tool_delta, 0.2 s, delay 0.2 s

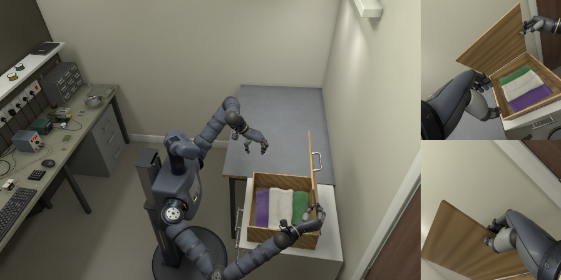R 394 1169 829, 43 -6 90, 87 -24 -43, 3, tips 16 36 124, 23 54 125, 5 54 125, -13 55 122, -28 57 110. L 152 1079 1104, 3 100 -1, -99 3 14, 53, tips 15 -13 124, 21 -80 125, 4 -81 125, -13 -80 122, -27 -83 109. Base. Camera 1517, -4 67 74, 100 7 0

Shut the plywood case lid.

R496459491501506479497t503525489i498487495m500494497r501495498l501497499 L499500500500500500499t500500500i500500500m500500500r500500500 B500500500
